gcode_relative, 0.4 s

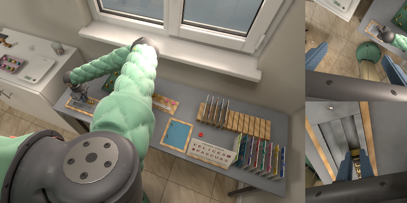R 638 180 797, -1 0 -100, 95 -31 -1, 15. L 678 425 1416, 0 0 -100, 0 -100 0, 110. Base. Camera 46 -337 1783, 51 7 -85, 7 -100 -4

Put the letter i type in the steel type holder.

T1 G91 G1 X-1.0 Y-1.2 Z-3.8 A0.0 B0.0 C0.0 S0.1
T2 G91 G1 X-0.3 Y-0.1 Z0.2
